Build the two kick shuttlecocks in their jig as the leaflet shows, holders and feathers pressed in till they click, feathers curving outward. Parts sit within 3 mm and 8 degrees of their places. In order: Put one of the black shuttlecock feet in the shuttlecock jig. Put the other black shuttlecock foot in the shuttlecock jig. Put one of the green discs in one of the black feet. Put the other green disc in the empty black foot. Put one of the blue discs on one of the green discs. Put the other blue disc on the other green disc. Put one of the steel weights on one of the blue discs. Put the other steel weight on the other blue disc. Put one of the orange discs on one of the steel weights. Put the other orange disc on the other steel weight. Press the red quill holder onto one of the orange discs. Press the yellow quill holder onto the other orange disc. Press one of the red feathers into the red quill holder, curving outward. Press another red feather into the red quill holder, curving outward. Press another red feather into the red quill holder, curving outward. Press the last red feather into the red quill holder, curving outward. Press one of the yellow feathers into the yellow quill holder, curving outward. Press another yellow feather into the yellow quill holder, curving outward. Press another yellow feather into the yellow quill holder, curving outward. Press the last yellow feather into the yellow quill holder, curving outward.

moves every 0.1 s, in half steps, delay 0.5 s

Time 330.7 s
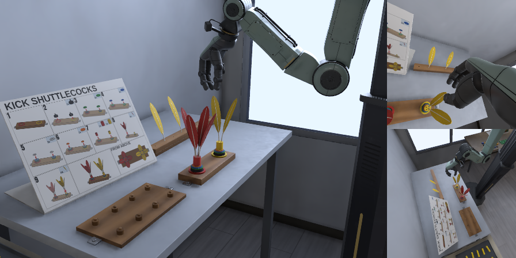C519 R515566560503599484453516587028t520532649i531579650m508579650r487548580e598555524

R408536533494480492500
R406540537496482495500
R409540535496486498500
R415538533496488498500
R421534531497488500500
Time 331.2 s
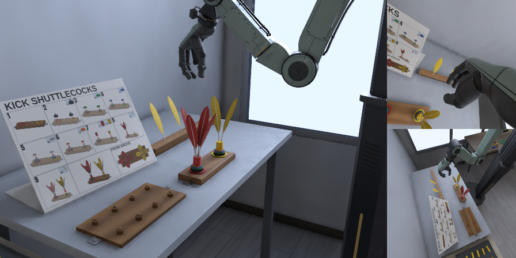C519 R500561566517597483433524570028t520532649i531579650m508579650r487548580e577550533

R429532528499488498500
R433534524499488498500
R444546519497490500500
R464558509498492501500
R495564496
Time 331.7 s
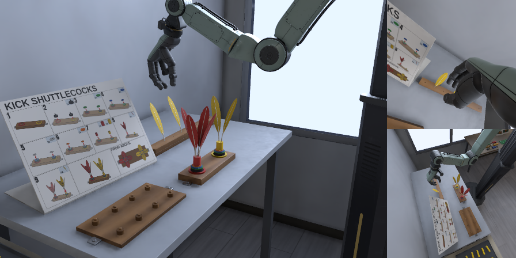C519 R475571576528594480424534556028t520532649i531579650m508579650r487548580e558539542

R519564486
R533564481501500502500
R531560482
R524550485
R517538490
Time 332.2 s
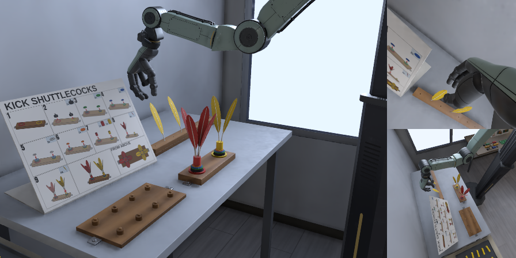C519 R459583582533592481420539546028t520532649i531579650m508579650r487548580e545528549

R509520496
hold
hold
Rt500503500i500498500m500498500
Rt500505500i500495500m500495500
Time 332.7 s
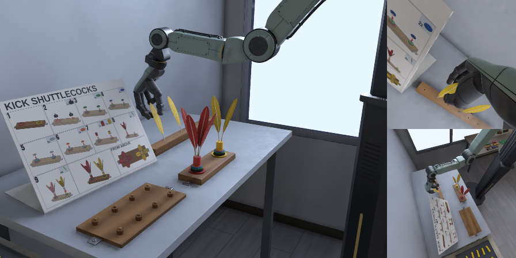C519 R466599578533593481420538546028t520532649i531579650m508579650r487548580e553535545

Rt500505500
Rt499505500i500495500m500495500
Rt499504500i500495500m500495500
Rt500504500i500495500m500495500
Rt500505500i500495500m500495500
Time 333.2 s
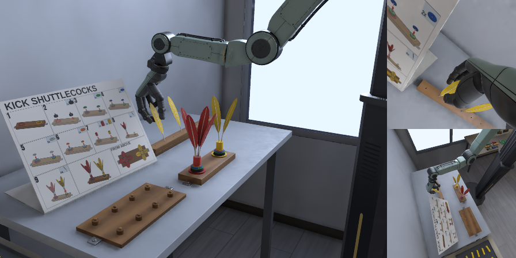C519 R467601577533593481420538546025t520534649i531578650m508578650r487548580e554536544

Rt500505500i500495500m500495500
Rt500505500i500495500m500495500
Rt500505500i500494500m500495500
Rt500505500m500496500
Rt500503499i499499499m500500499r500500499
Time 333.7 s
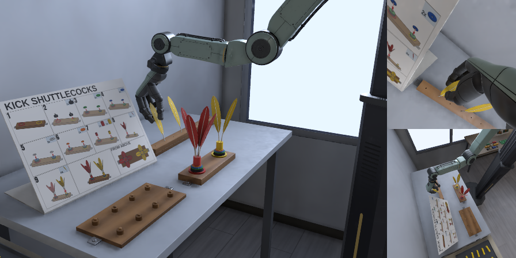C519 R467601577533593481420538546011t519541649i531571650m508570650r487548580e554536544

Rm500500499r500501498
Rr500501497
Rr500501497
R500496500
R498480501
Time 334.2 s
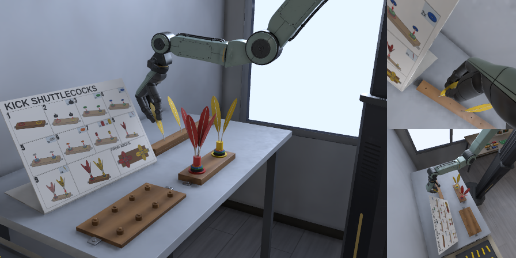C519 R467601577533593481420538546000t519546650i531564651m508564650r487548580e554536544

R500460500
R508446497
R519440489
R541448475500498500500
R561458462500492500500
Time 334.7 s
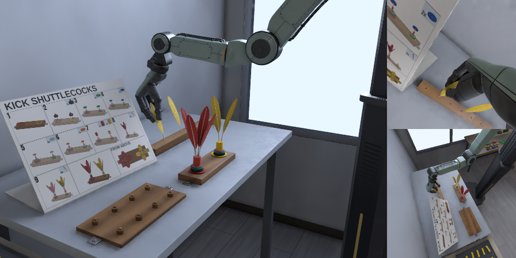C519 R467601577533593481420538546000t519547649i531565650m508565650r487549576e554536544

R568472454500482500500
R560482453500470500500
R548492457499464498500
R537498463499464498500
R533502463500464500500
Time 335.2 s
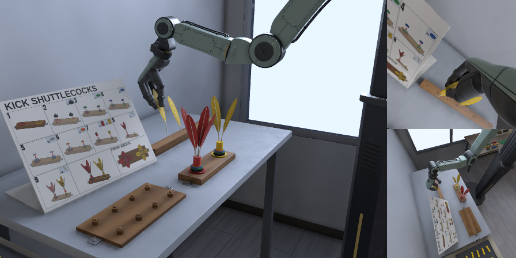C519 R471588574532593482419536546000t519547649i531565650m508565650r487549576e558539542

R531502465498462501500
R534500465498462501500
R535500467498464501500
R534500465500464503500
R535500464501466502500
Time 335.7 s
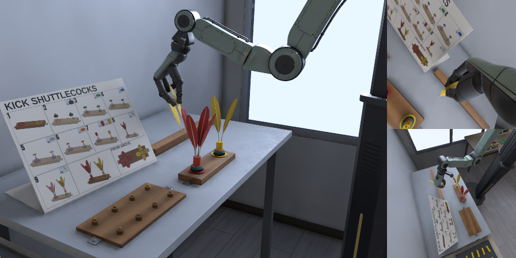C519 R487583562534594493408534520000t519547649i531565650m508565650r487549576e573548535

R541502462500468500500
R546502461500470500500
R550502463498476501500
R551504465498484501500
R544504472499492498500
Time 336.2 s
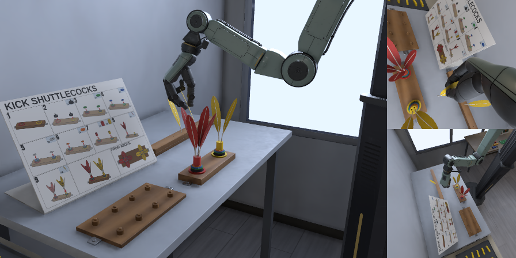C519 R495583554532595504406532490000t519547649i531565650m508565650r487549576e580551531

R535504479
R519504489
hold
R500500500
hold
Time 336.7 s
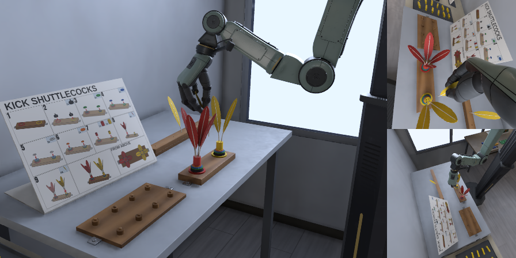C519 R508584544528595513411530467000t519547649i531565650m508565650r487549576e592554526

hold
R507506502
R511512504
R506510505
R502506503
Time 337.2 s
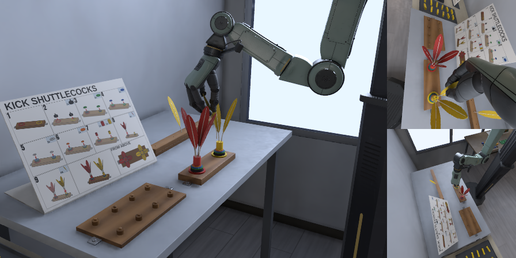C519 R513584541529595513411531466000t519547649i531565650m508565650r487549576e596555525

R500506503
R498508501
R500512500
R500514500
R500508500
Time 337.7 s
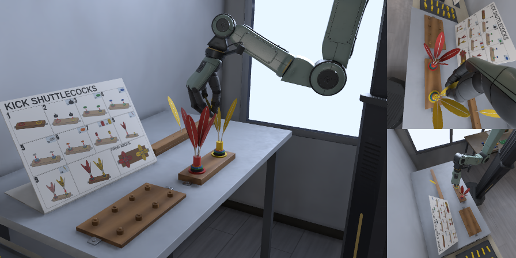C519 R514586541529595512411531466000t519547649i531565650m508565650r487549576e598555524

hold
hold
R502500499500498503500t501508497i499496499m500495498r500500499
R503500500500494503500t502519493i498491497m499491495r500500498
Rt503528487i497486494m499486492r500500497
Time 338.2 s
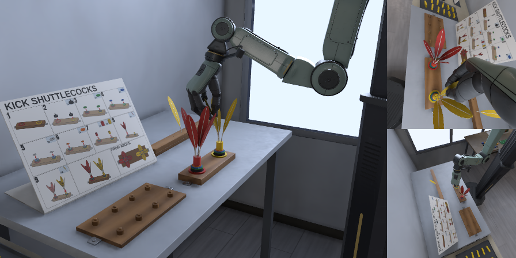C519 R514589542529595512411532466000t519547649i531565650m508565650r487549576e599555524

Rt503529487i497486494r500500497
Ri497485494m498486493r500501497
Rr500501497
Rr500501497
Ri497486494r500501497
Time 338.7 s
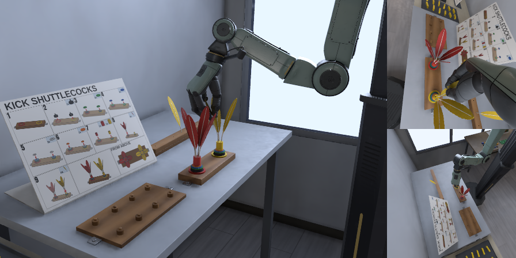C519 R514589542527595513412530464000t519548648i530564650m508564649r487549574e600555524

hold
hold
R500500500498504501500
R500500500496508501500
R501504502496506501500
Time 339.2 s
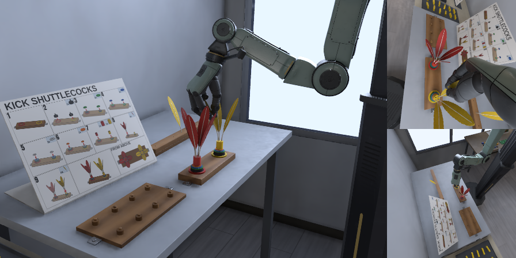C519 R514589542527595513412530464000t519549648i530563650m506563649r487551569e599555524

R501510502498504501500
R504514502
R506516501
R508522501
R510528503
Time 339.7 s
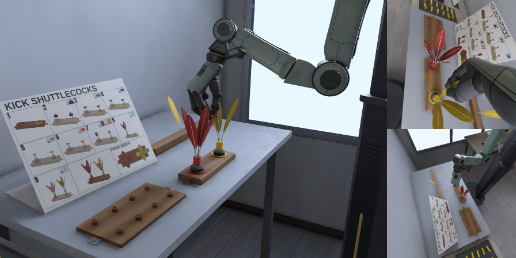C519 R514589542527596510410529466000t519549648i530564650m506563649r487551568e600555524

hold
R511524504
hold
hold
hold
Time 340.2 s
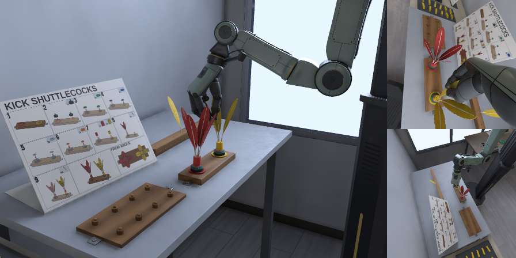C519 R514591542526596510410528467000t519549648i530563650m506563649r487551568e601555523

hold
R507516502
R506510501
R503504500
R500498500
R499496498
R499494498
hold
